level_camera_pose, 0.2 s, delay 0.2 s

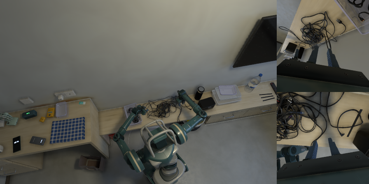R 349 1865 909, 8 99 -13, 87 0 49, 36. L -40 1790 827, 47 77 44, -69 0 72, 30. Base. Camera 1998, -6 86 50, 100 7 0
R587966477508599487587500549036 L490948457547577544431500572030 B500500500

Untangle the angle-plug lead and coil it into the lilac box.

R605977479515598487567500574036
